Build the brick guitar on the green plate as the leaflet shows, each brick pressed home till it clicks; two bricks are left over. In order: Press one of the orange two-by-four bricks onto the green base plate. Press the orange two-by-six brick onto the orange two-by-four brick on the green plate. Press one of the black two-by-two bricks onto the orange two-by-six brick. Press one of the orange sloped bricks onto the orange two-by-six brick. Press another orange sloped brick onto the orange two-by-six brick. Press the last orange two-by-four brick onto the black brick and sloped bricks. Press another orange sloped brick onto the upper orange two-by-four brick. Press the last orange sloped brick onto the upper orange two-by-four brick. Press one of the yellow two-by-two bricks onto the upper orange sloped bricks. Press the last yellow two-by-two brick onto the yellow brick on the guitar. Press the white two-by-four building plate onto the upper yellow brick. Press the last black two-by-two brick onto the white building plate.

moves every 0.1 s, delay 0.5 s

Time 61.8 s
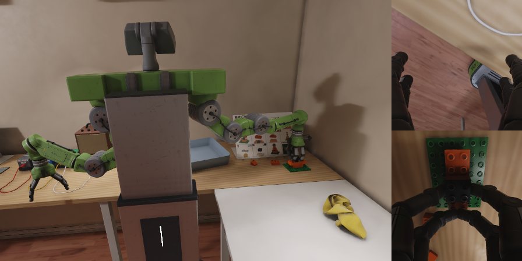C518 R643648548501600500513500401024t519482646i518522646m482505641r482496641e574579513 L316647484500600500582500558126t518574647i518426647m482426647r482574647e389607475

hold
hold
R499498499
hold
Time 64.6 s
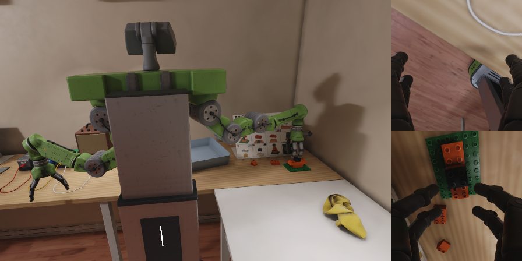C518 R641640549500600500498500400046t519469646i518531647m482531646r482469646e573577513 L316647484500600500582500558126t518574647i518426647m482426647r482574647e389607475

R474503506503549502500
R474503506503549502500
R474503505504549501500
R474504505504548500500
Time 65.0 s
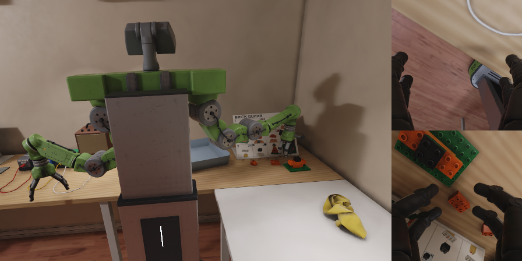C518 R630640552497600505426501433046t519469646i518531647m482531646r482469646e566586512 L316647484500600500582500558126t518574647i518426647m482426647r482574647e389607475

R475504506503548500500
R475504506503548500500
R476504506503548499500
R476504506502548498500
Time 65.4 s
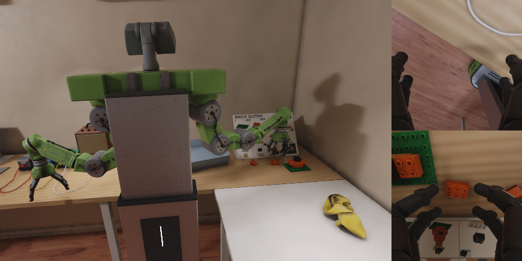C518 R619642555501599511400501500046t519469646i518531647m482531646r482469646e556597510 L316647484500600500582500558126t518574647i518426647m482426647r482574647e389607475

R476504507502547498500
R476503507502547498500
R476503506501547498500
R476503507500547497500
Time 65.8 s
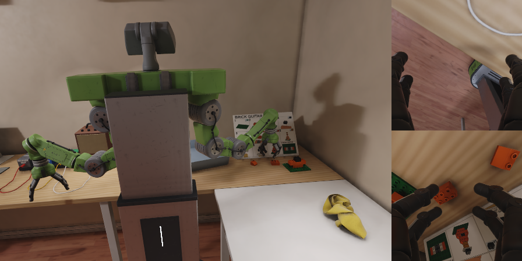C518 R608643558511599512424501565046t519469646i518531647m482531646r482469646e546608508 L316647484500600500582500558126t518574647i518426647m482426647r482574647e389607475

R477504507499546497500
R478504507499545498500
R479503507499543498500e496489515
R483502505499535498500
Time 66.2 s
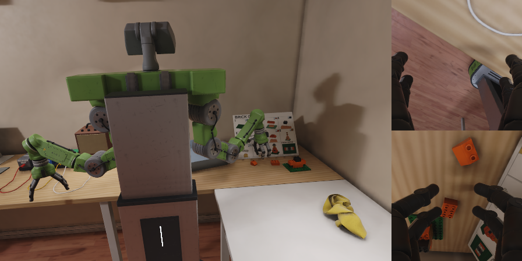C518 R598645561521598503485500599046t519469646i518531647m482531646r482469646e537614509 L316647484500600500582500558126t518574647i518426647m482426647r482574647e389607475

R488501503499525499500
R494501500500513500500
R498499500500504500500
hold
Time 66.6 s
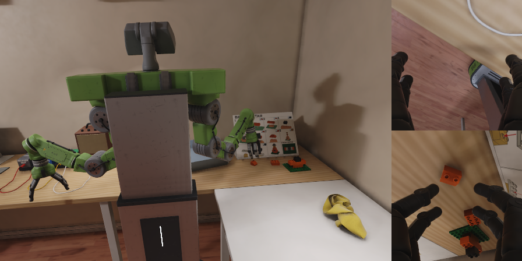C518 R590646564522597489543500590046t519469646i518531647m482531646r482469646e533615514 L316647484500600500582500558126t518574647i518426647m482426647r482574647e389607475

hold
hold
Re498494497
Re498494497
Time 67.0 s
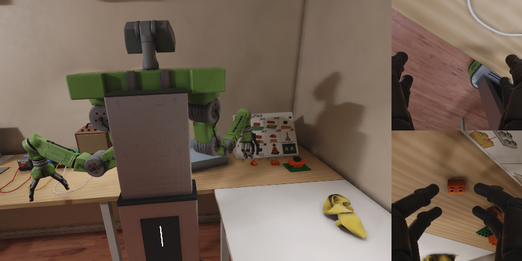C518 R584647566518596480574500567046t519469646i518531647m482531646r482469646e533611517 L316647484500600500582500558126t518574647i518426647m482426647r482574647e389607475

hold
R504501494
R512505487
R515510483
R513516485500501500500
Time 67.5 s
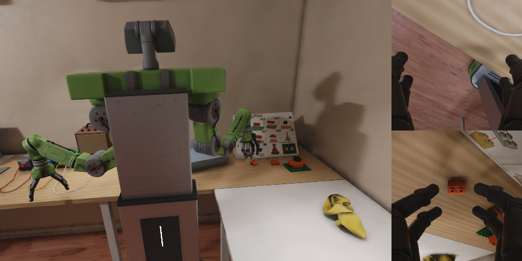C518 R584647566518596479574500567046t519469646i518531647m482531646r482469646e533610517 L316647484500600500582500558126t518574647i518426647m482426647r482574647e389607475

R508519490
R503517496
R500512499t500505500i500494500m500495500r500505500
R500506499t500511500i500489500m500489500r500511500
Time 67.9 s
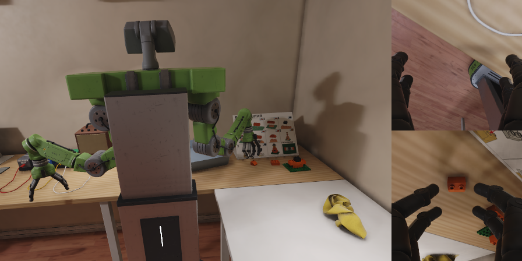C518 R585648564518596479574500567046t519469646i518531647m482531646r482469646e533611516 L316647484500600500582500558126t518574647i518426647m482426647r482574647e389607475

Rt500512500i500488500m500488500r500512500e497494496
R500500499t500512500i500488500m500488500r500512500
Rt500505498i500490497m500492497r500508497e498496498
Rt500518491i500471486m500476488r500524488
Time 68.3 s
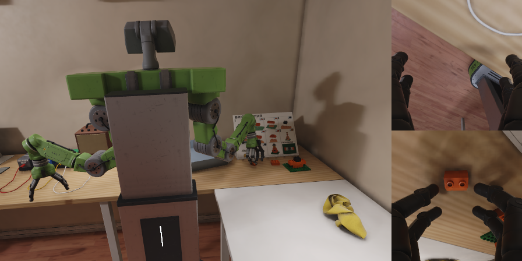C518 R590655559518596479575501566046t519469646i518531647m482531646r482469646e534615513 L316647484500600500582500558126t518574647i518426647m482426647r482574647e389607475

Rt500530483i500456472m500464476r500536476
Rt500534481i500454470m500465476r500535476
R500499499t500536481i500453470m500471482r500529482
Rm500472482r500528482
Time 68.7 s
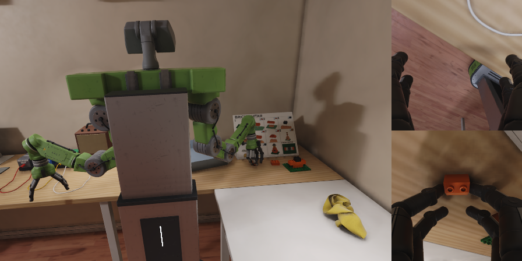C518 R590657559518596479575500566028t519479647i518523648m482519647r482481647e533615513 L316647484500600500582500558126t518574647i518426647m482426647r482574647e389607475

hold
hold
hold
R501500499
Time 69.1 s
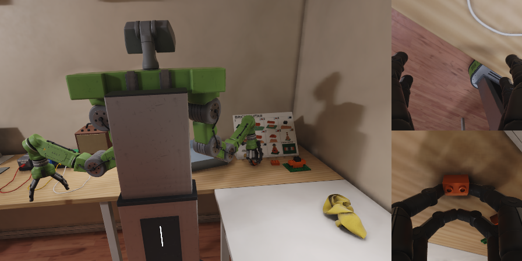C518 R590657559518596479575500566024t519480646i518520646m482505639r482495639e533615513 L316647484500600500582500558126t518574647i518426647m482426647r482574647e389607475

R501500499
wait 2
R501487499501499500500
R506475499501497500500
R523471497500488500500
R541473494499478500500
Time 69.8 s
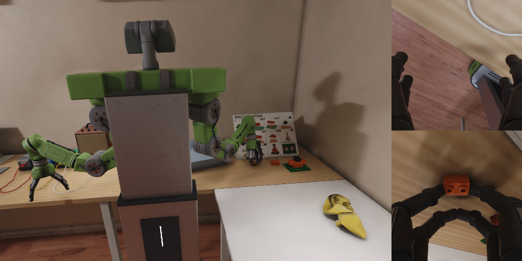C518 R590657559518596479575500566024t519480646i518520646m482505640r482495640e533615513 L316647484500600500582500558126t518574647i518426647m482426647r482574647e389607475

R554477492500472500500
R559481492500469500500e527485499 Le500501500
R560483492500468500500
R559482492501468499500
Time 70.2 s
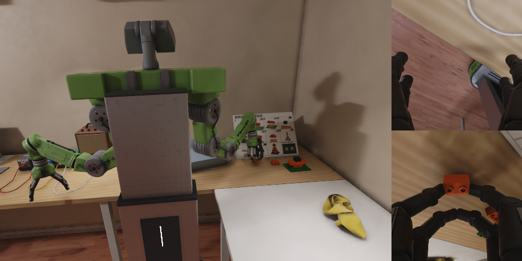C518 R592651559519596481572500569024t519480646i518520646m482505640r482495640e534613513 L316647484500600500582500558126t518574647i518426647m482426647r482574647e389607475

R558484491501470499500
R556486492501472499500
R551492493501479499500
R545499493501487499500
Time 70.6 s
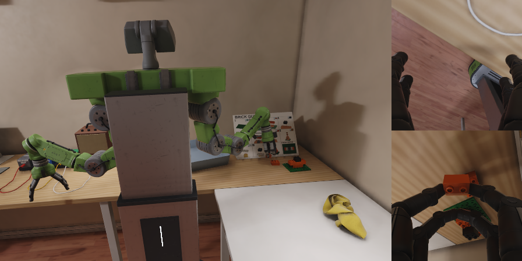C518 R615642556524596489537501593024t519480646i518520646m482505640r482495640e544607514 L316647484500600500582500558126t518574647i518426647m482426647r482574647e389607475

R539504494501493499500
R534507494
R528507495
R521506496
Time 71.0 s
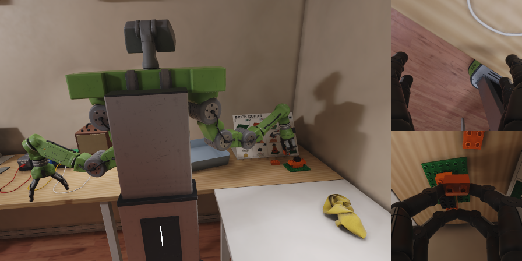C518 R637636553526597499500501600024t519480646i518520646m482505640r482495640e559598513 L316647484500600500582500558126t518574647i518426647m482426647r482574647e389607475

R512503498
hold
hold
hold
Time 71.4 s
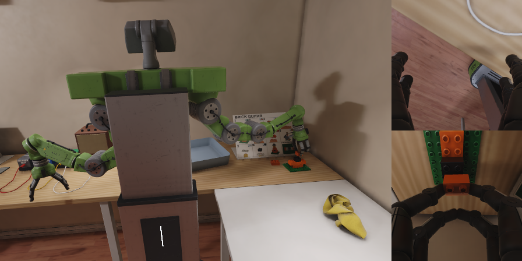C518 R656638550526597503487500599024t519480646i518520646m482505640r482495640e571589513 L316647484500600500582500558126t518574647i518426647m482426647r482574647e389607475

hold
hold
hold
hold
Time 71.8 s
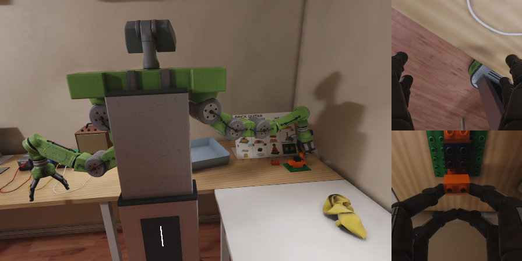C518 R661640550526596503487500599024t519480646i518520646m482505640r482495640e575584513 L316647484500600500582500558126t518574647i518426647m482426647r482574647e389607475

R498502500
R498504500499500499500
R498506499
R499506499
R499506499
R498505499
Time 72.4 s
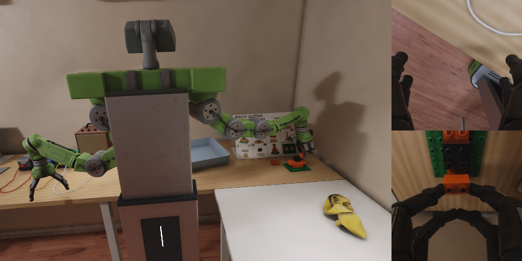C518 R661640550527596503487500599024t519480646i518520646m482505640r482495640e575585513 L316647484500600500582500558126t518574647i518426647m482426647r482574647e389607475

R498504498
R499503499
R499502499
R499501499
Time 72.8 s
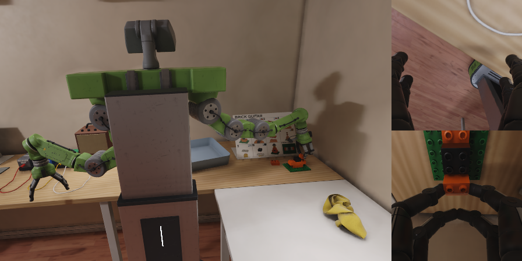C518 R660643550527596502487501599024t519480646i518520646m482505640r482495640e574586513 L316647484500600500582500558126t518574647i518426647m482426647r482574647e389607475

hold
R499501499
R499502499
R499504499
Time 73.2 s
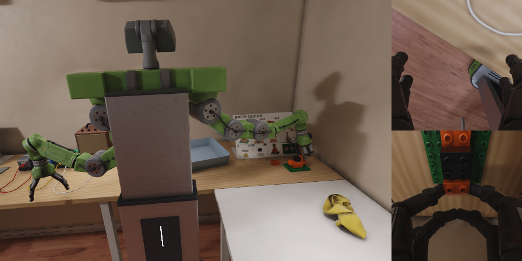C518 R660645550527596503487501599024t519480646i518520646m482505640r482495640e574587513 L316647484500600500582500558126t518574647i518426647m482426647r482574647e389607475

R499506499
R499508499
R499509499
R499510499
hold
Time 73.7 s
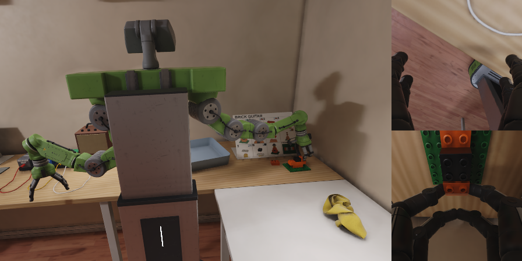C518 R660645550528596503487501599024t519480646i518520646m482505640r482495640e574588513 L316647484500600500582500558126t518574647i518426647m482426647r482574647e389607475

hold
hold
R499504499
R499501499
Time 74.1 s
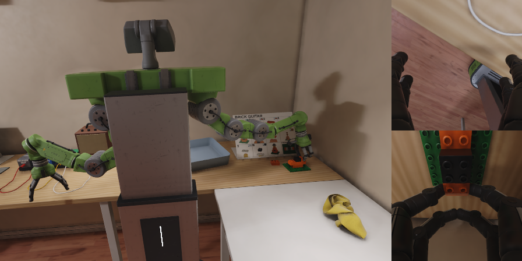C518 R660646550528596503487501599024t519480646i518520646m482505640r482495640e574588513 L316647484500600500582500558126t518574647i518426647m482426647r482574647e389607475

R499499499
R499498499
hold
R499498499
hold
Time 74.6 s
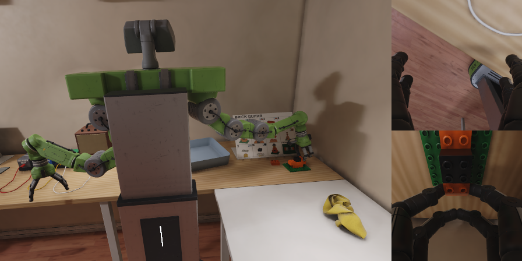C518 R660646550528596503487501599024t519480646i518520646m482505640r482495640e574588513 L316647484500600500582500558126t518574647i518426647m482426647r482574647e389607475

hold
hold
hold
R499497499
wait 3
R500497499500500501500
R500495499
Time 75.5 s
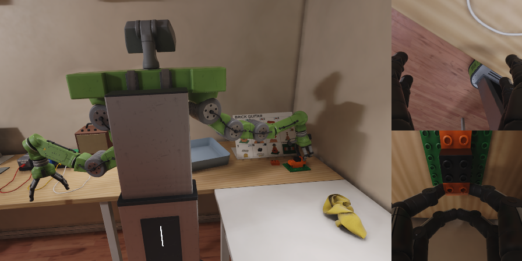C518 R660646550527596502487501599024t519480646i518520646m482505640r482495640e574588513 L316647484500600500582500558126t518574647i518426647m482426647r482574647e389607475

R500496499
R499500498
R499501499
R499501499
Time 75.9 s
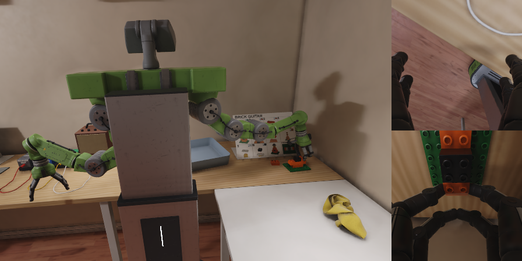C518 R660646550528596503487501599024t519480646i518520646m482505640r482495640e574588513 L316647484500600500582500558126t518574647i518426647m482426647r482574647e389607475

R499501499
R499502499
R499504499
R499505499
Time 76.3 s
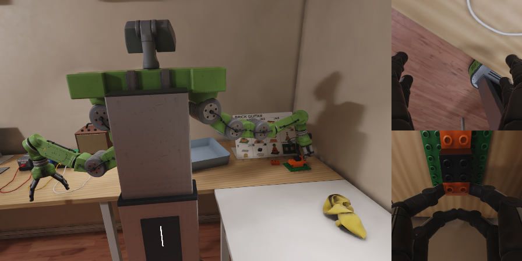C518 R660645550527596502487501599024t519480646i518520646m482505640r482495640e575587514 L316647484500600500582500558126t518574647i518426647m482426647r482574647e389607475

R499507499
R499509499
R499509499500500501500
Rt499534481i501453470
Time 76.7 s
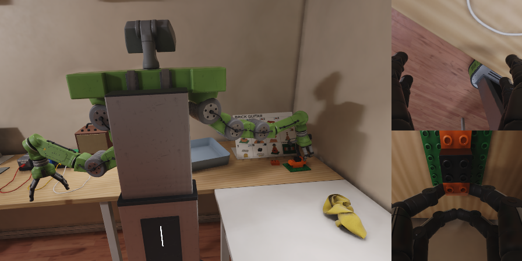C518 R660646550527596502487501599024t519480646i518520646m482505640r482495640e575587514 L316647484500600500582500558126t518574647i518426647m482426647r482574647e389607475

Ri501453470
R499509499i501453470
Ri501453470
R499509499499500502500
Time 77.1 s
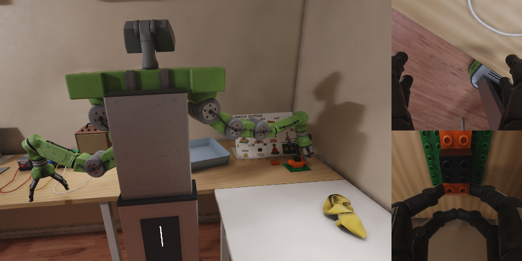C518 R660647550527596503487501599024t519480646i518520646m482505640r482495640e575586514 L316647484500600500582500558126t518574647i518426647m482426647r482574647e389607475

R499509499499500503500
R499509499501499501500
R499510499502499498500
R499510499501500497500
R499510500499500497500
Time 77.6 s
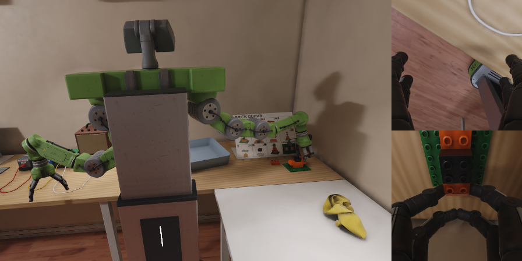C518 R660647550527596503488501599024t518480645i518521646m482505640r482495640e575586514 L316647484500600500582500558126t518574647i518426647m482426647r482574647e389607475

R499511500497500499500
R500512500497500502500
hold
R499511499500499501500
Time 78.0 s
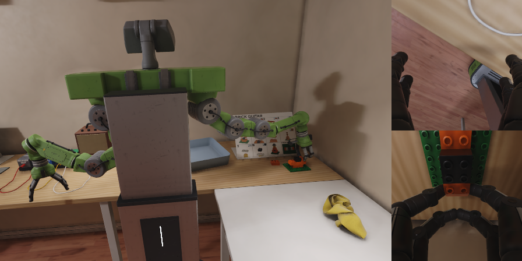C518 R660647550526596504488499599024t518481645i518521646m482505640r482495640e575586513 L316647484500600500582500558126t518574647i518426647m482426647r482574647e389607475

R499511499501499501500
hold
hold
R499505499
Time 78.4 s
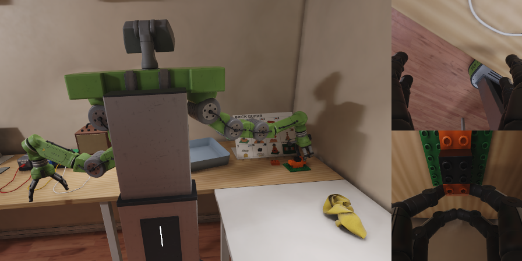C518 R660647550528596502488502599024t518480645i518521646m482505640r482495640e575586514 L316647484500600500582500558126t518574647i518426647m482426647r482574647e389607475

R499500499
R500498499
R500497499
R499497499
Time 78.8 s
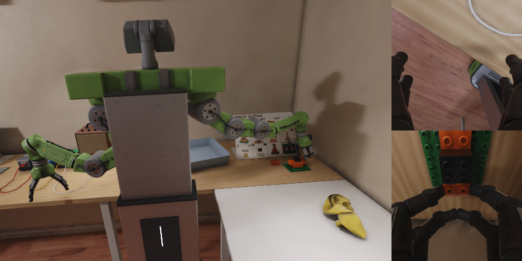C518 R660647550526596503488500599024t518480645i518521646m482505640r482495640e575586514 L316647484500600500582500558126t518574647i518426647m482426647r482574647e389607475

R499497499500500499500
hold
hold
R499500499t501527487i500462480m500478486r500522486
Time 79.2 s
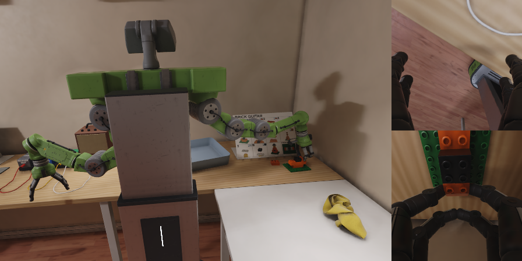C518 R660647550526597503488501599024t518480645i518521646m482505640r482495640e575586513 L316647484500600500582500558126t518574647i518426647m482426647r482574647e389607475

R499501499t500509497i500486496m500492496r500508496
Rt500499500i500500501m500500501r500500501
Ri500501500m500501500r500499500
Rt500499500i500501500m500501500r500499500
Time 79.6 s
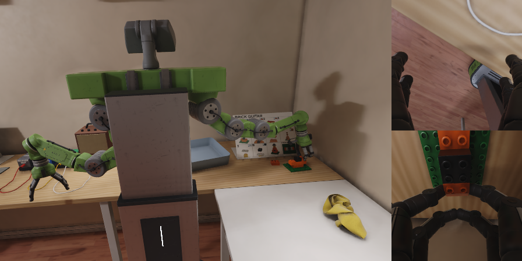C518 R660646550526596502488501599024t518480645i518521646m482505640r482495640e575586514 L316647484500600500582500558126t518574647i518426647m482426647r482574647e389607475

Rt500499499i500502499m500501499r500499499
Rt500495500i500505500m500508501r500492501
Rt500489501i500510500m500518504r500482504
Ri500507500m500519505r500481505
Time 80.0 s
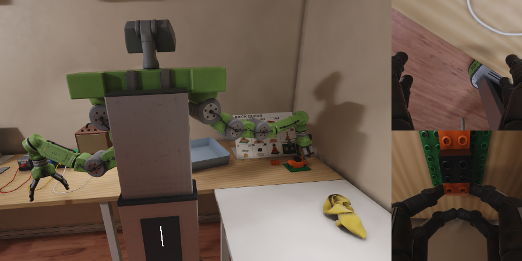C518 R660646550526596503488501599028t518478646i518522647m482506641r482494641e575587513 L316647484500600500582500558126t518574647i518426647m482426647r482574647e389607475

Rt501495501i500504500m500516504r500484504
R499496499t501501500m500509502r500491502
R497484500m500505501r500495501
R491473502t500503500i500497500m500500501r500500501
R471475507500498500500t500503499i500496499m500495499r500504499
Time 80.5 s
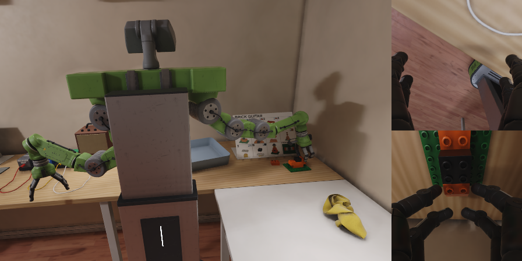C518 R660647550526596502488501599038t518473646i518527647m482514642r482486642e575587513 L316647484500600500582500558126t518574647i518426647m482426647r482574647e389607475

R450483514500496501500t500510498i500484497m500484496r500516496
R437491518499495501500t500502499i500497499m500496499r500504499
R433495519499495501500t500499501i500502501m500504501r500497501
R432499518499495502500
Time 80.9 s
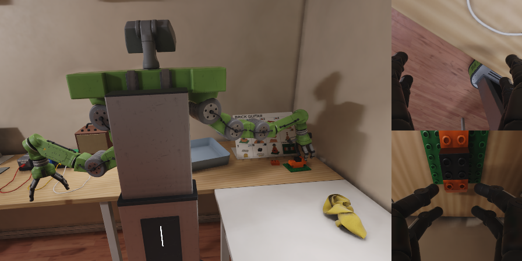C518 R660644550526596503488501599046t519469647i518531647m482529646r482471646e574586513 L316647484500600500582500558126t518574647i518426647m482426647r482574647e389607475

R433499517499494502500
R434499516500494502500
R433500514500494502500
R432501511499494502500
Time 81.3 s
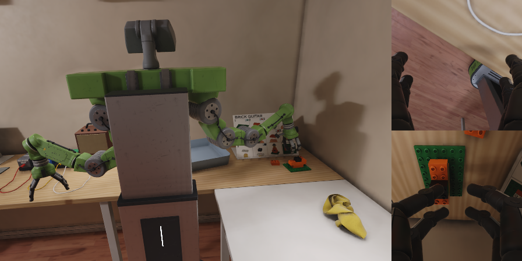C518 R639636557527596504482501598031t519475645i518522645m482520645r482479645e562596514 L316647484500600500582500558126t518574647i518426647m482426647r482574647e389607475

R431500509499493502500
R431500508499493502500
R432500507499493502500
R432498508499492503500
